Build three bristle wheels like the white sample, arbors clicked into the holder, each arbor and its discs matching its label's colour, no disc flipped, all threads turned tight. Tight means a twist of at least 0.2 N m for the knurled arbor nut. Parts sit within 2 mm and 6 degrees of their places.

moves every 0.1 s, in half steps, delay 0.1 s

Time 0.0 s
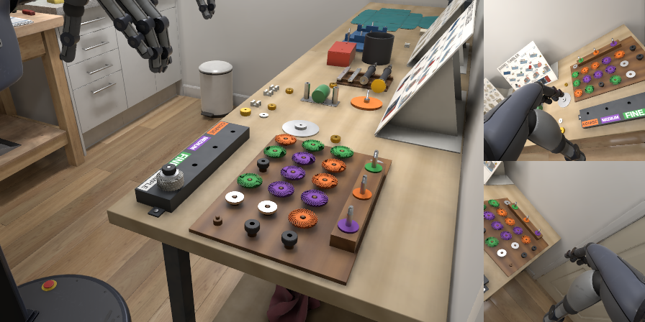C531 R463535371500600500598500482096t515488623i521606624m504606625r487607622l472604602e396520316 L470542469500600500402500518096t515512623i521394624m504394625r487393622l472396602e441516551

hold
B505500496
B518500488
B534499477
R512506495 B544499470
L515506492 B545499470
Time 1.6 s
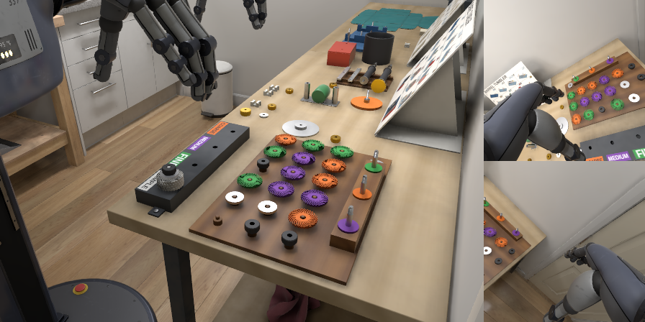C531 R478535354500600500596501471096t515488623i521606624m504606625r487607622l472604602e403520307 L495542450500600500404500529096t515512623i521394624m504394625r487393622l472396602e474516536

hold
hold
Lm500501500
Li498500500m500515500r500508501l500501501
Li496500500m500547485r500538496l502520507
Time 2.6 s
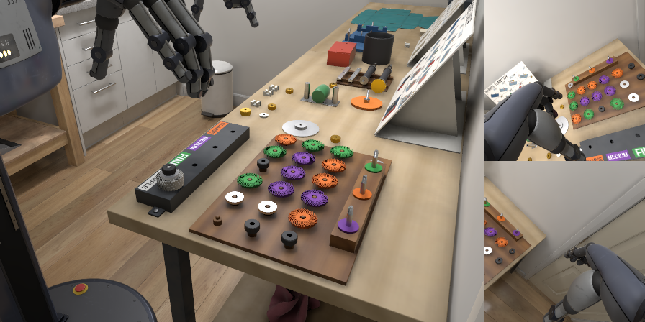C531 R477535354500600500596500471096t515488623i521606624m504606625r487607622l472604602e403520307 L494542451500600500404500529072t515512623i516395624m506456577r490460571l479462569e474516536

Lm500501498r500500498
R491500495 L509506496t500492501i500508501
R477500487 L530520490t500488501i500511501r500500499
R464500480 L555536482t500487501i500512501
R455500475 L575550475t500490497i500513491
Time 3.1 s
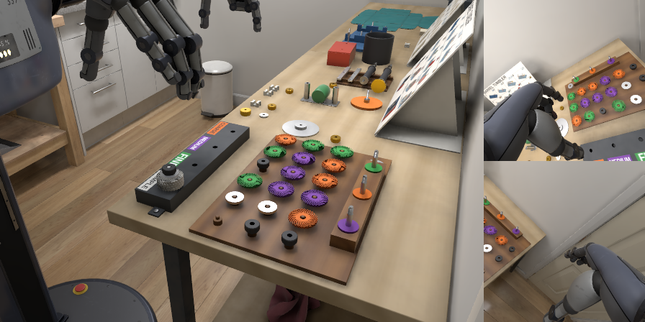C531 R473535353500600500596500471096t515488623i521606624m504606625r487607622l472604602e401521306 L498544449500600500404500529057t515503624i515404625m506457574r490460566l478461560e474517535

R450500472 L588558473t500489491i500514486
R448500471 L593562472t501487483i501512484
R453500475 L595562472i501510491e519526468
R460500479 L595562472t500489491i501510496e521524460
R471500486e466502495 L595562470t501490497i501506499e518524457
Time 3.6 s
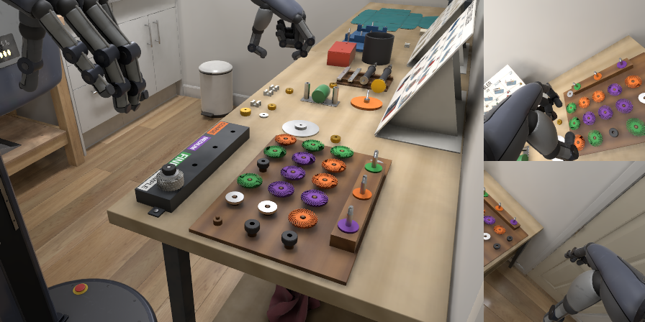C531 R460535346500600500596500471096t515488623i521606624m504606625r487607622l472604602e386522302 L522560442499600500404499529028t517485608i516425608m506457574r490460566l478461560e479525528

L593562470t501490499i501505500
R499500498 L595562470t500499499i501503499l500500499
L597560471t500493497i502511495m500500498r500499498l501500498
L595562470t500501500i500502500m500499500r500499500l501500500
L593560470t500499501m500500501r500500501
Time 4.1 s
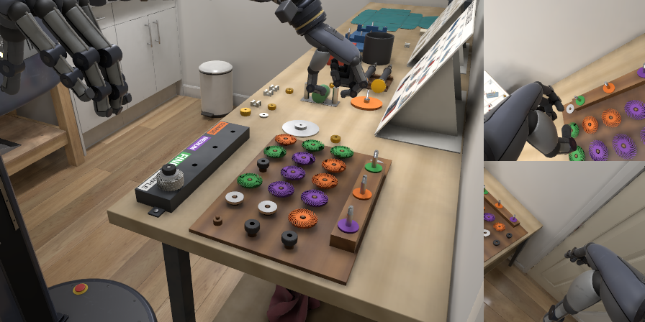C531 R458535344500600500596500471096t515488623i521606624m504606625r487607622l472604602e382523301 L547577434499600500404499529011t517473605i518437605m506457573r490460565l479461559e485532514

L587564472t500497499i500502500m500500501r500500501l500499500
L575570475t501487495i502512494m500500497r500500497l500500498e506528425
L557568482t500500501i499498501m500499500r499500500l500500501e503524437
L529560491t500504502m500500501r500500501l500500501
L511542497l500500501
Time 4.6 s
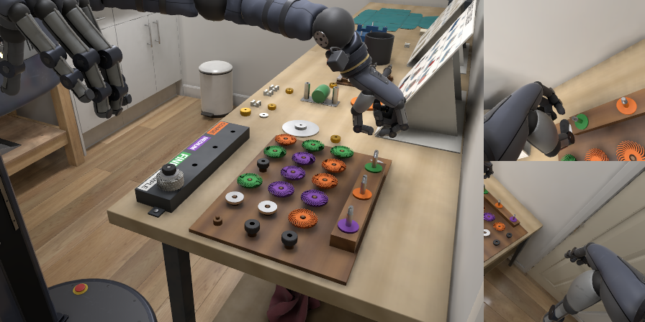C531 R458535344500600500596500471096t515488623i521606624m504606625r487607622l472604602e382523301 L566594427499600500404499529006t517468605i518439606m506456573r490460565l479461559e487540494

L502520501
hold
hold
hold
L501514498t500495500i500505500
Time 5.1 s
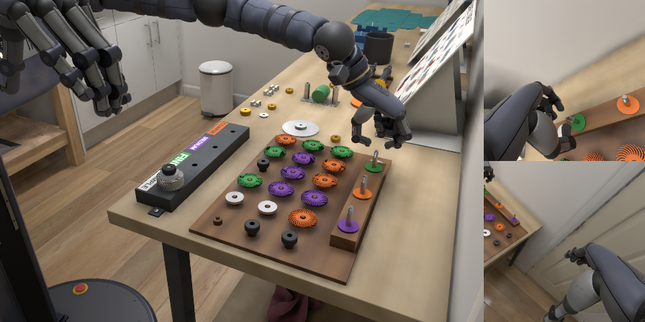C531 R458535344500600500596500471096t515488623i521606624m504606625r487607622l472604602e382523301 L567598427500600500404500529013t517473606i517433608m506456574r490460566l479461560e487543492

L501530498
L499534498i501505500
L498528499i501505500
L500520500t500499500i501505500
L500514500t500498500i500505500
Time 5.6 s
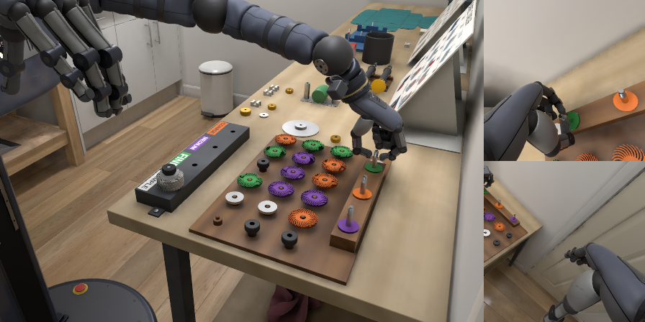C531 R458535344500600500596500471096t515488623i521606624m504606625r487607622l472604602e382523301 L567605427500600500404500529004t517467606i518440608m506457574r490460566l479461560e486546491

Lt500497500i500505500
Lt500497500i500505499
Lt500497500i500500499
Lt501500499i501502498
Lt501498498i501505497m500500497r500500497l500500497
Ll501500497
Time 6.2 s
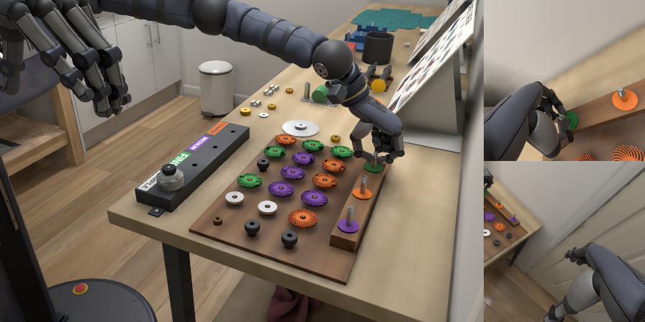C531 R458535344500600500596500471096t515488623i521606624m504606625r487607622l472604602e382523301 L567606427500600500404500529000t517465607i519443608m506457574r490460566l479461560e486547490

L500492500t500497498m500500497r500500497
L500484500i501504499m500500497r500500497l501499498
L500466500m500500497l500500498
L494454500m500500497r500500497l500500498
L466454503i500504498m500500497r500500497l500500498
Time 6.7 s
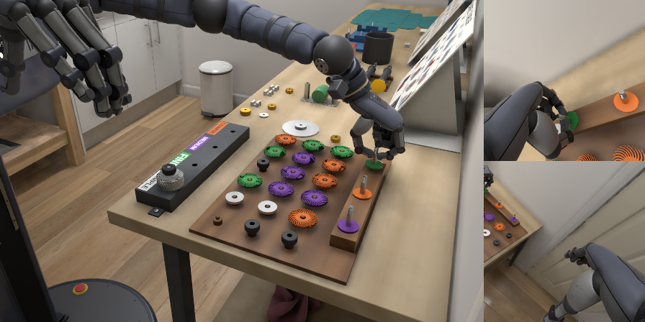C531 R458535344500600500596500471096t515488623i521606624m504606625r487607622l472604602e382523301 L567603427500600500404500529000t518465606i519445608m506456569r490460561l479460556e486545491

L436466505t500496499i500505498m500500497l500499498e499482562
L413482507e495486571
L398496507m500499498r500499499l500499499e492492566
L392500508
L392500508
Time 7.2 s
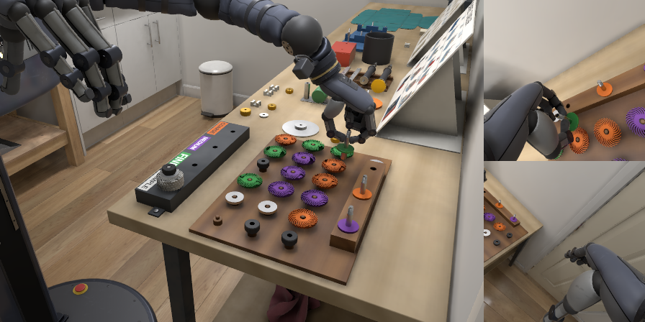C531 R458535344500600500596500471096t515488623i521606624m504606625r487607622l472604602e382523301 L550596428501600500404501529000t517465606i519445609m506456565r490460558l478459553e486541506

L395502506r499499499
L395502506
L392502508e490500530
L392500508e491500525
L393500506e493504517
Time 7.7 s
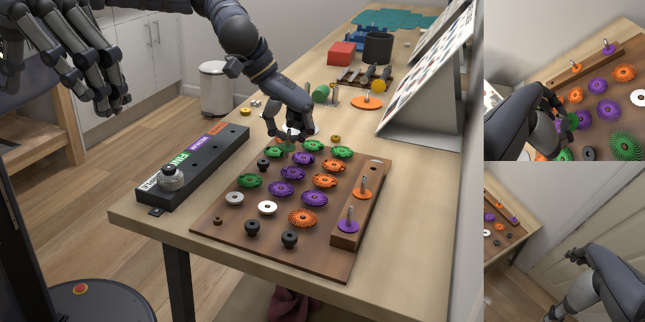C531 R458535344500600500596500471096t515488623i521606624m504606625r487607622l472604602e382523301 L521596430501600500404501529000t517465606i519445609m506455564r490458557l478459553e482543518

L393502506e495508509
L393500506e497508503
L392502508e499510496
L395502506
L403504506
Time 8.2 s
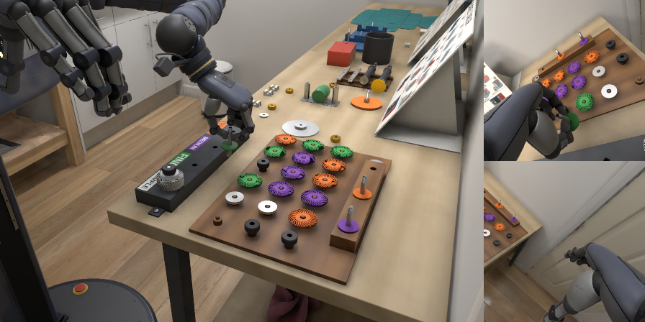C531 R458535344500600500596500471096t515488623i521606624m504606625r487607622l472604602e382523301 L493596432501600499404501529000t517465606i519445609m506455564r490458557l478459553e481544520

L431514504
L460526501
L485520500
L496508501
hold
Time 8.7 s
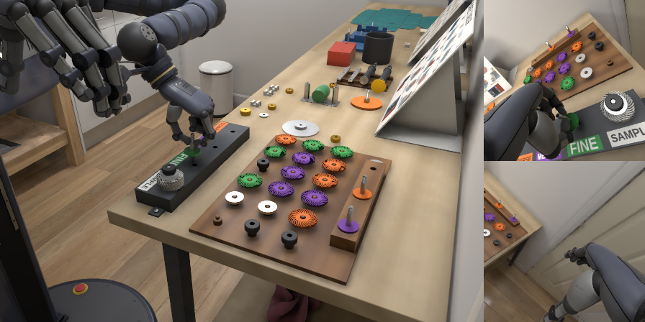C531 R458535344500600500596500471096t515488623i521606624m504606625r487607622l472604602e382523301 L477599433500600500404500529000t517465606i519445609m506455564r490458557l478459553e481550517

hold
L505500497
L510500494
L507500496
L504502499
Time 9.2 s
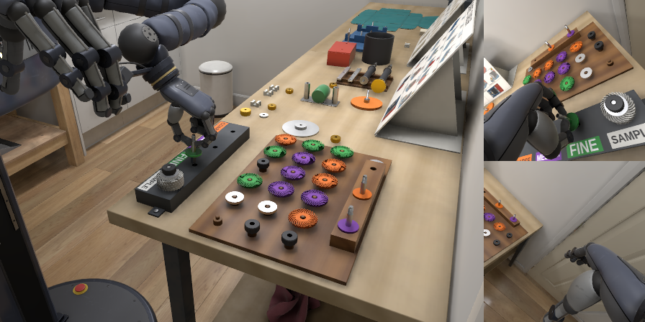C531 R458535344500600500596500471096t515488623i521606624m504606625r487607622l472604602e382523301 L478600433500600500404500529000t517465606i519445609m506455564r490458557l478459553e481550517

L499508502
L499512502
L498514501
L496512501e501500498
hold
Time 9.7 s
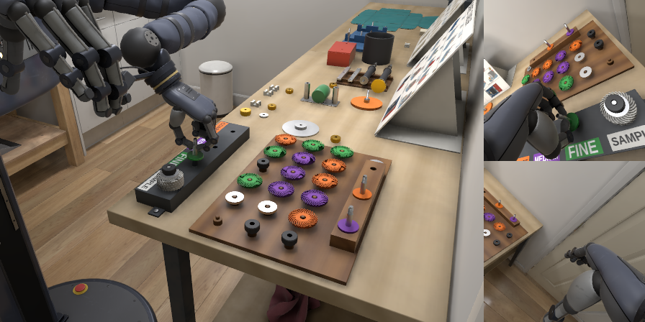C531 R458535344500600500596500471096t515488623i521606624m504606625r487607622l472604602e382523301 L478602433500600500404500529000t517465606i519445609m506455564r490458557l478459553e481551517

L498502499
hold
hold
L498508501
L498518501
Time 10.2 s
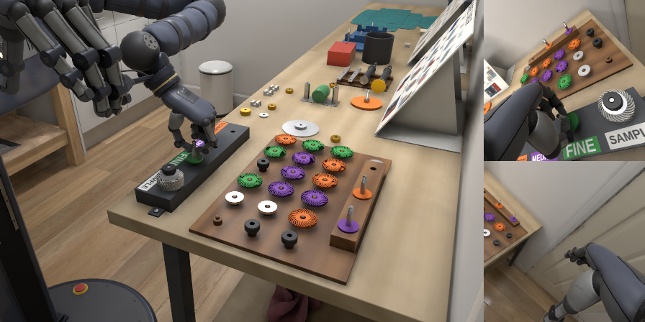C531 R458535344500600500596500471096t515488623i521606624m504606625r487607622l472604602e382523301 L478603433500600500404500529000t517466606i519445609m506455564r490458557l478459553e481551517

L498522499
L498522499
L500522500
L499526502
L499530502
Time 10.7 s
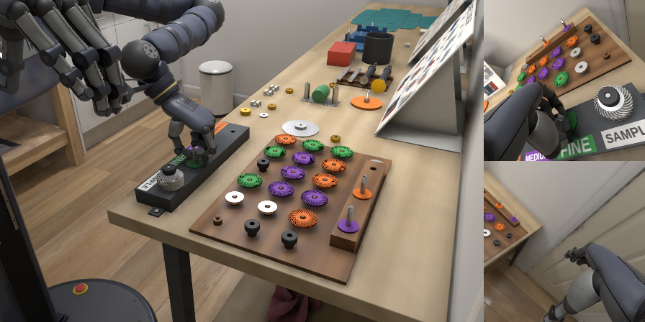C531 R458534344500600500596500471096t515488623i521606624m504606625r487607622l472604602e382523301 L477608433500600499404500529000t517465606i519445608m506455564r490458557l478459553e480553517

L499532502
L499532502
L499536502
L499538502
L500534500
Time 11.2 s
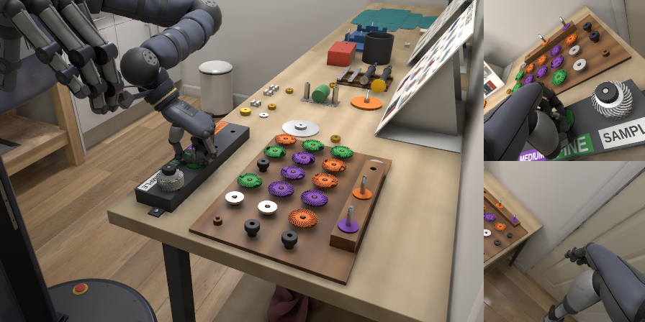C531 R457534345500600500596500471096t515488623i521606624m504606625r487607622l472604602e382523301 L478610433502600498404502529000t517465605i519445606m506455564r490458557l478459553e479555518

L500524500
L500512500e504496493
L500502500
L500496500
L500496500
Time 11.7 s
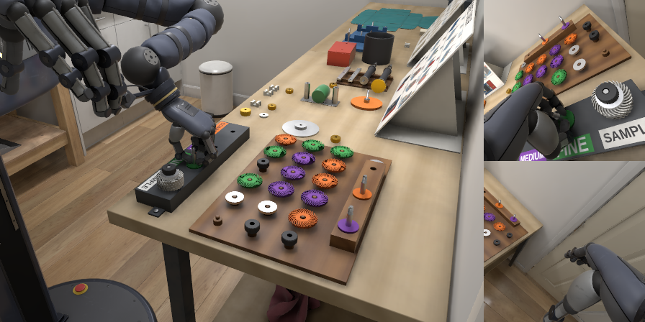C531 R458535344500600500596500471096t515488623i521606624m504606625r487607622l472604602e382523301 L478610433500600499404501529000t517466606i519445608m506455564r490458557l478459553e480554517

hold
L500498500t501497499i501504498m500500501r500499500
Lr500500501l501500501
Li500503498l500500501
Lt500499499i500501499l500501500
Lt500501500i500499500m500500499r500500499l500500499
L500494500t500502500i500498500
L500488500t500504500i500497500
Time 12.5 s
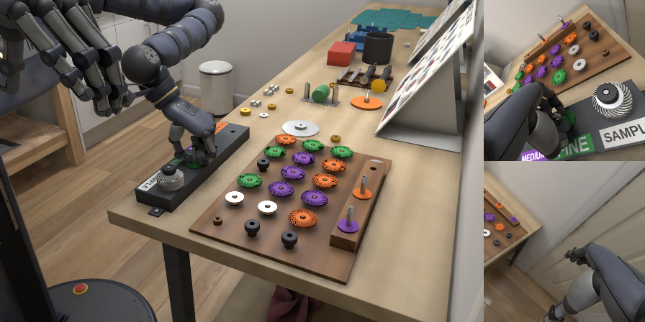C531 R458535344500600500596500471096t515488623i521606624m504606625r487607622l472604602e382523301 L477609433500600500404500529001t517466607i519445609m506455565r490458558l478459553e480554517

L500472500t500505500i500496500
L502456499t500507501i499490500m500502504r500500503l501501503
L523444492t500503499i499491499m500501507r500500504l501501504
L546442484t500501499m500501507r500501503l500501503e512458493
L574462473t500499499m500499505r500500502l500500502e511464489
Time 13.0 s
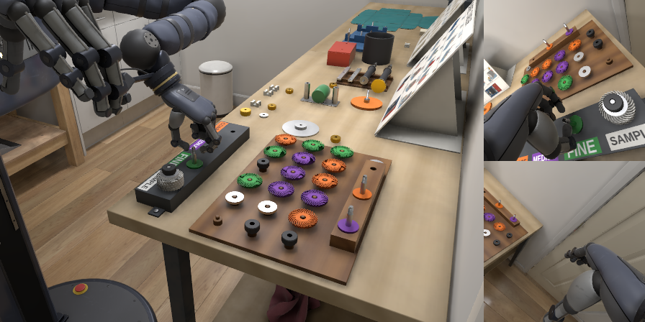C531 R458535344500600500596500471096t515488623i521606624m504606625r487607622l472604602e382523301 L479601432500600500404500529013t517474607i518435608m506457568r490459560l479460555e481550517

L596486466t500499500r500500502l500500502e510476488
L608498463m500500502r500500502
L608500463i500501500m500500501r500500502l500500502
L606500463r500500502
L606500461l501500501
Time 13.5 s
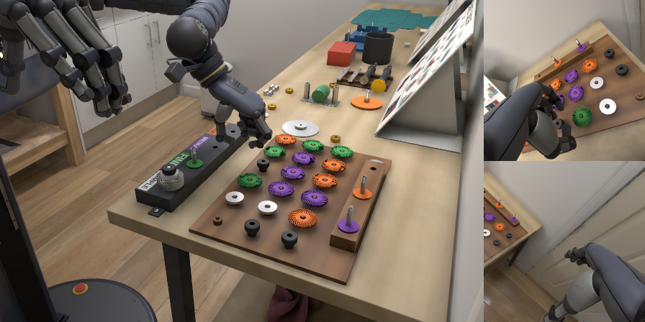C531 R458535344500600500596500471096t515488623i521606624m504606625r487607622l472604602e382523301 L504596423499600500404499529013t517473606i518433608m506457574r490459563l478460558e484544512

L606500461e511492451
L606502461r500501501e511490447
L608500463l500501501e508496440
L606502463r500501501e507498431
L606502463e505494422
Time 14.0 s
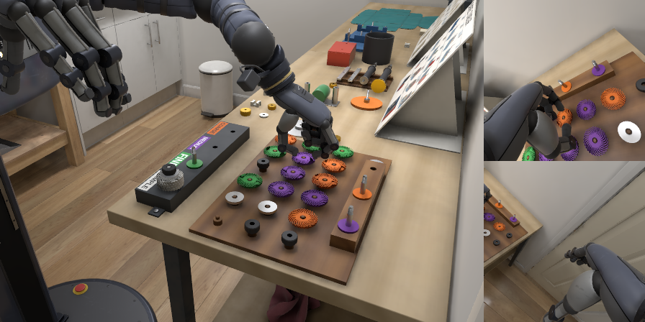C531 R458535344500600500596500471096t515488623i521606624m504606625r487607622l472604602e382523301 L532595413499600500404499529012t517473606i518434608m506457574r490460566l479461559e487542498

L599502463
L576510473
L546518484
L521516493
hold
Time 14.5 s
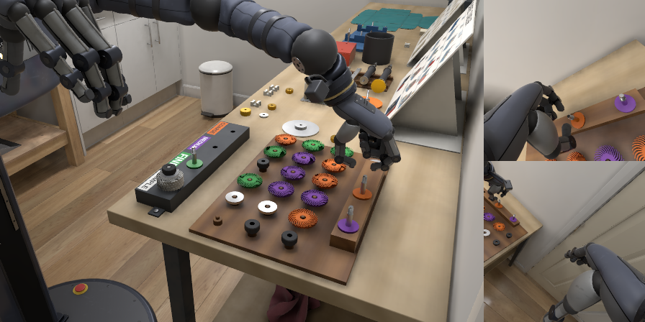C531 R458535344500600500596500471096t515488623i521606624m504606625r487607622l472604602e382523301 L554597405499600500404499529012t517473606i518434608m506457574r490460566l478461560e486542480

hold
hold
L500518500t500496500i500504500
L500534500t500495500i500505500
L499538502i500505500
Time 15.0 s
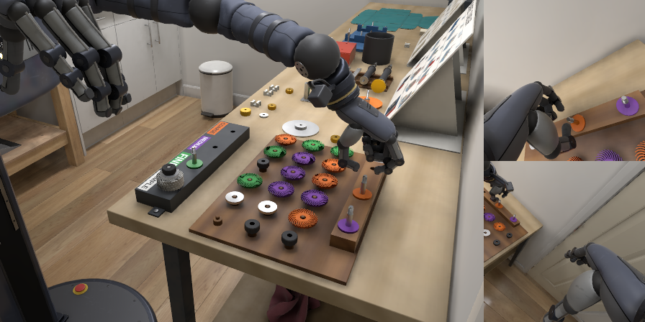C531 R458535344500600500596500471096t515488623i521606624m504606625r487607622l472604602e382523301 L555599405500600500404500529011t517472606i518435608m506457574r490460566l478461560e486544478

L499530502i501505500
L500520500t500499500i501505500
L500514500t500498500i501505500
Lt500497500i500505500
Lt500497500i499500500
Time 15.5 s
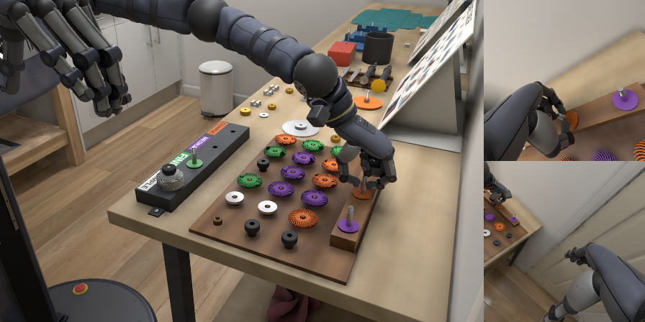C531 R458535344500600500596500471096t515488623i521606624m504606625r487607622l472604602e382523301 L555606405500600500404500529002t517467606i519443608m506457574r490460566l478461560e485547477

Li500499500
Lt500499499i500503499r500500499l501500499
Lt500498498i501505498m500500497r500500497l501500497
hold
L500494500t501497498i501505498m500500497r500500497l501500497
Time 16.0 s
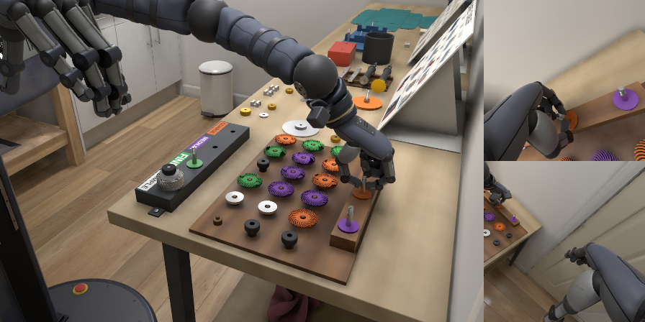C531 R458535344500600500596500471096t515488623i521606624m504606625r487607622l472604602e382523301 L555607405500600500404500529000t517465606i519444608m507456572r490460564l479461558e485547477

L498484499m500500497r500500497l501500497
L498466501m500500497
L496454505m500500497r500500497l500499498
L479454523m500500497r500499498
L458466547e509482581
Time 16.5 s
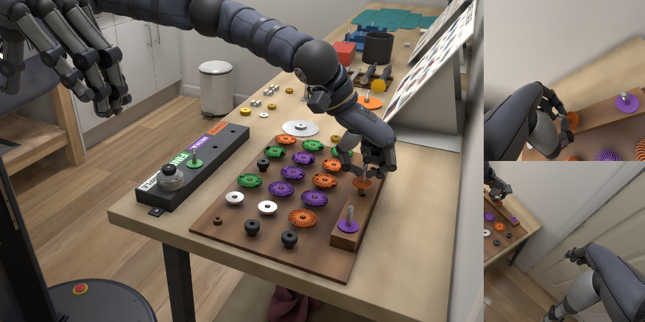C531 R458535344500600500596500471096t515488623i521606624m504606625r487607622l472604602e382523301 L554599405500600500404500529000t518465606i519445608m507456568r490460560l479461554e486545479

L442482567m500499498r500499499l500499499e505484601
L434494575
L429500578
L429502578m500500499r499499499l500499499
L429500578
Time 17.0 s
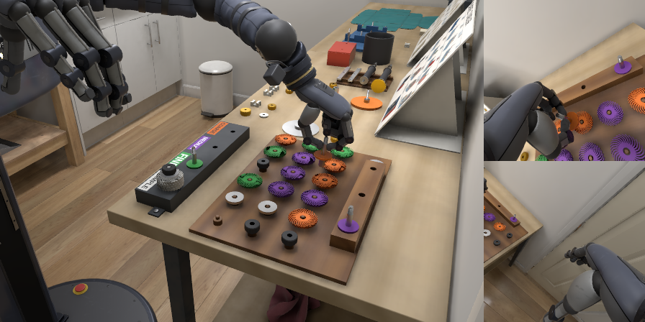C531 R458535344500600500596500471096t515488623i521606624m504606625r487607622l472604602e382523301 L538596424501600500404501529000t518465606i519445608m507455565r490459559l479459553e486542504

L429500578
L429500578e468490585
L428502580
L429502578
L429502578
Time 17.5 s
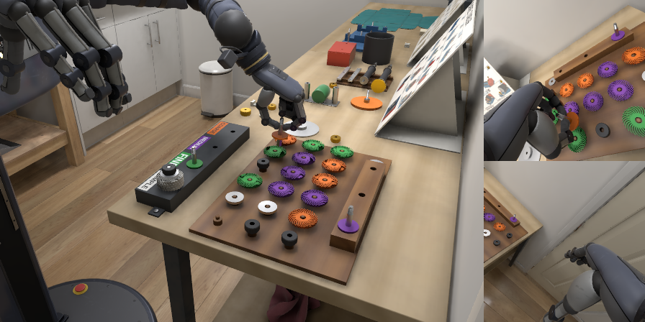C531 R458535344500600500596500471096t515488623i521606624m504606625r487607622l472604602e382523301 L520596444501600500404501529000t518465606i519445608m507455564r490458558l478459552e478541529

L429500578
L431500578
L431502576
L435502571
L453514549
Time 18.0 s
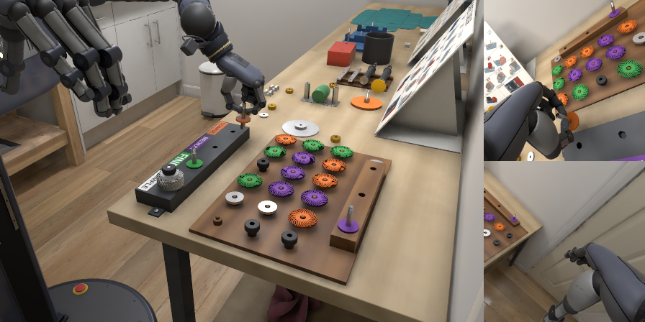C531 R458535344500600500596500471096t515488623i521606624m504606625r487607622l472604602e382523301 L501596465501600500404501529000t518465606i519445608m507455564r490458558l478459552e462540550

L474524526
L491520510
hold
hold
hold
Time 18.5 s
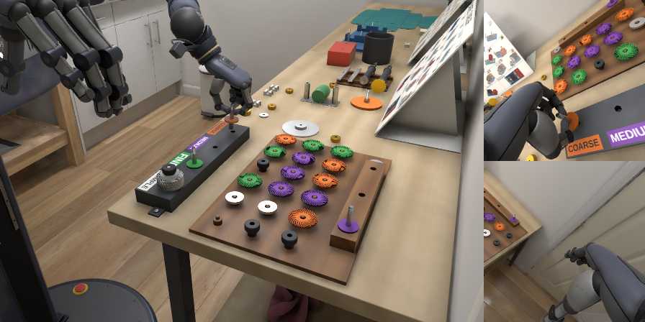C531 R458535344500600500596500471096t515488623i521606624m504606625r487607622l472604602e382523301 L497600471500600500404500529000t518465606i519445608m507455564r490458558l478459552e455539557

L504500499
L508502500
L506504500
L502504499
L500508500
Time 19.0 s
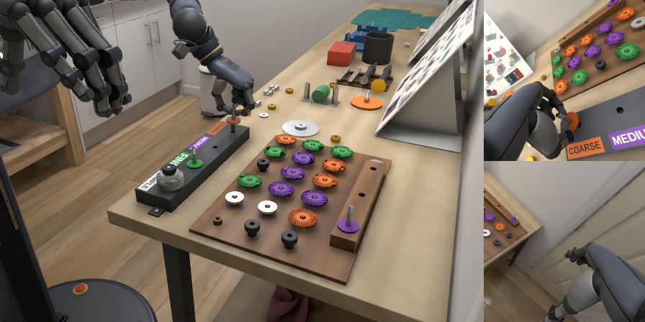C531 R458535344500600500596500471096t515488623i521606624m504606625r487607622l472604602e382523301 L498600470500600500404500529000t518465606i519445608m507455564r490458558l478459552e455539556

L499512502e502496499
L498514501
L498510499
L496506499
hold
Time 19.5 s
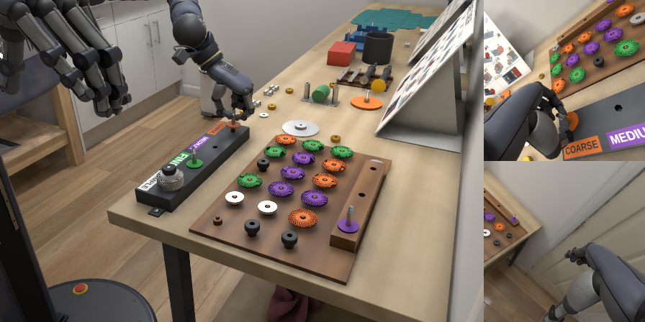C531 R458535344500600500596500471096t515488623i521606624m504606625r487607622l472604602e382523301 L497603471500600500404500529000t518465606i519445608m507455564r490458558l478459552e456540556

hold
hold
L498508501t500497499i501504497r500499499
L498518501
L498522501
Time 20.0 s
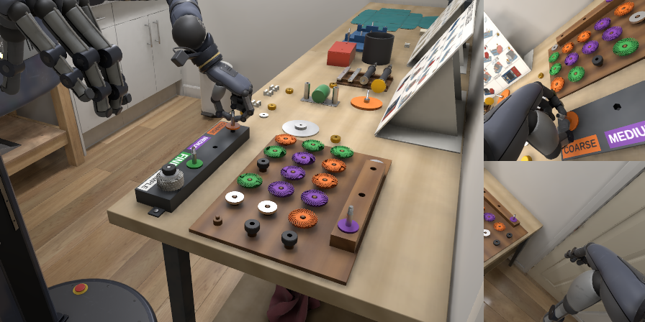C531 R458535344500600500596500471096t515488623i521606624m504606625r487607622l472604602e382523301 L497604471500600500404500529000t518465606i519445608m507455564r490458557l478459552e456540556

L498522499
L500522500
L498524499
L498530499
L500532500
